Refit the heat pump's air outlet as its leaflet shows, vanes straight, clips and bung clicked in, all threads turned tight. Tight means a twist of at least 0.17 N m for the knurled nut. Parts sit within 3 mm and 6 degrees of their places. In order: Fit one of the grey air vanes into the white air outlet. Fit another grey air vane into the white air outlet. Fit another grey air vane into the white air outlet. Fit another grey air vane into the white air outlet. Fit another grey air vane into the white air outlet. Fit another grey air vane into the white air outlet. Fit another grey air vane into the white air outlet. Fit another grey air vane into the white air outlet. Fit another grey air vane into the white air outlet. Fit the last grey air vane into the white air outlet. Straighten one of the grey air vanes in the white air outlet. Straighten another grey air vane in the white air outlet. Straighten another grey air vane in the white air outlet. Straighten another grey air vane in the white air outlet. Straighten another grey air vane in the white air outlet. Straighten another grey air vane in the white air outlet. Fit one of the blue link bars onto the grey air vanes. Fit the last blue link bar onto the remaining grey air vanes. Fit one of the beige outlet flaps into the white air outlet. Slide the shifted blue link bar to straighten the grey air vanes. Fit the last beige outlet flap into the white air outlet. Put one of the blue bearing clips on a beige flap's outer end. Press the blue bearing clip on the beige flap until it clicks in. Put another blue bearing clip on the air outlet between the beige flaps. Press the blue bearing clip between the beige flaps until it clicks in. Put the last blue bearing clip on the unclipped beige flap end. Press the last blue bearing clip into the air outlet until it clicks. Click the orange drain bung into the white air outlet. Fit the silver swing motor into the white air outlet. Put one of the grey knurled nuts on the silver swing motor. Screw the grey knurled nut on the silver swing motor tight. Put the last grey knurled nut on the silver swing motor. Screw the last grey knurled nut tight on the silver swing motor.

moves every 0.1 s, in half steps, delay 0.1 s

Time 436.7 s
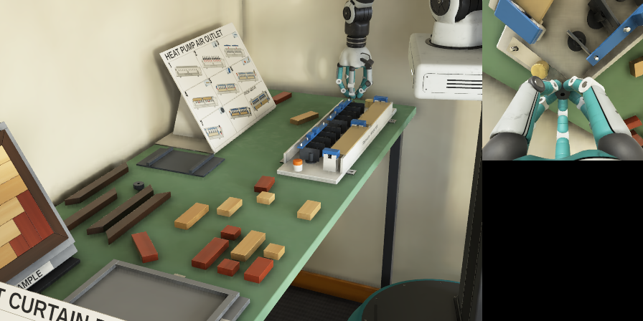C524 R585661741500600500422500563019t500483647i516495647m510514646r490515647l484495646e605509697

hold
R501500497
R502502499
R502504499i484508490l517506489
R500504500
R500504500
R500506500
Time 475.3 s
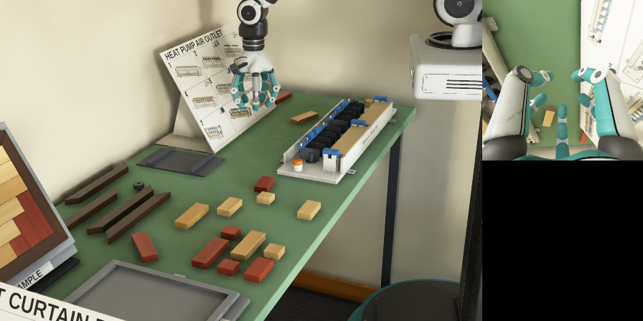C524 R506647682500600501492499600058t500463647i535489646m522530647r478530646l465489646e572509660

B500501500
B502508500
B505521500
B509535500
B512547501
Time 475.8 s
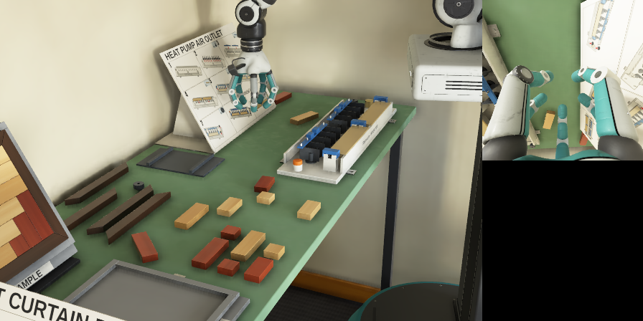C524 R503647675499600500492500600058t500463647i535489646m522530647r478530646l465489646e568509653

B514554501
B515557500
B514555500
B512549501
B510538501
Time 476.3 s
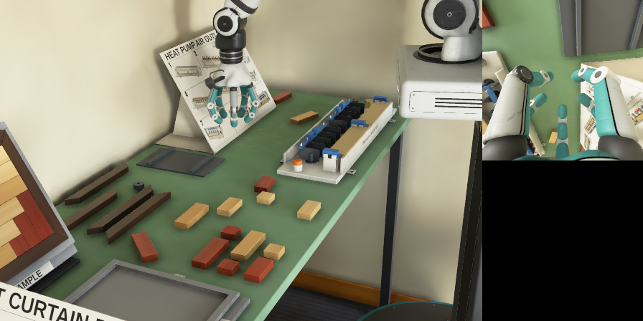C524 R491648649500600501492499600058t500463647i535489646m522530647r478530646l465489646e557509630

B506525500
B502510500
hold
hold
hold
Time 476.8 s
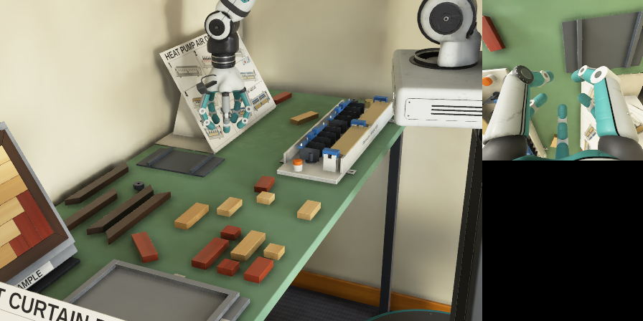C524 R488647642499600500492500600058t500463647i535489646m522530647r478530646l465489646e553509620

hold
R501498497
hold
hold
hold
R495498496
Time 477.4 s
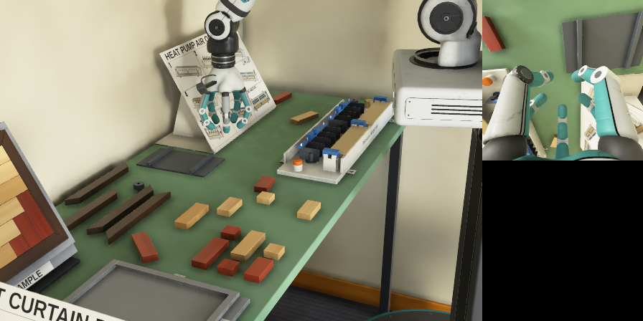C524 R487647641500600500492499600058t500463647i535489646m522530647r478530646l465489646e553509619

R483498486
R456498467500498500500
R428498449500496500500
R405500432500494500500
R392500421500494500500
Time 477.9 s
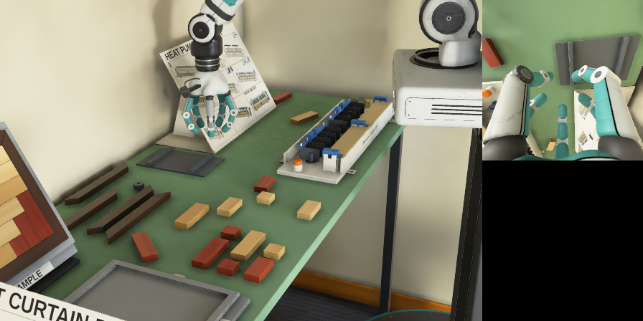C524 R472647630500600501489499599058t500463647i535489646m522530647r478530646l465489646e545515614

R387498417498494501500
R388502418498494501500
R392522421498494501500
R399544426
R422562443499496503500
